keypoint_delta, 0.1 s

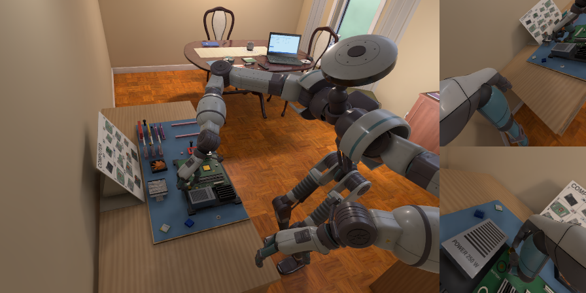R -73 897 788, 0 100 -1, -81 0 -58, 3, tips 23 40 133, 27 73 135, 9 54 89. L 254 713 365, 1 100 -1, 100 -1 -1, 119, tips 22 14 152, 30 -130 154, 6 -130 154. Base. Camera 949, 5 63 78, 100 -9 0

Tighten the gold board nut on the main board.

R500502500499500496503500508t502507498i501493497m500500499 L500500500500500500500500500 B500500500
